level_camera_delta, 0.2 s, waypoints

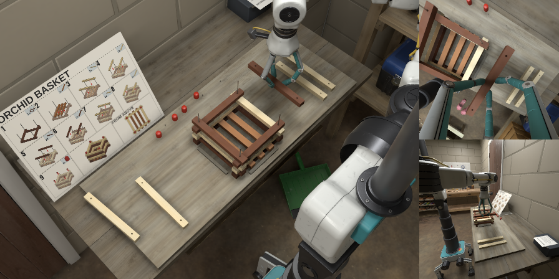R 178 1096 867, 0 100 0, 72 0 69, 26, tips 0 -17 199, 18 11 199, -18 10 200. Base. Camera 1264, -1 85 52, 100 1 0

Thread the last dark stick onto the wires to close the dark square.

R467485471499499500485t500516495i493487496m506487496 B500500500
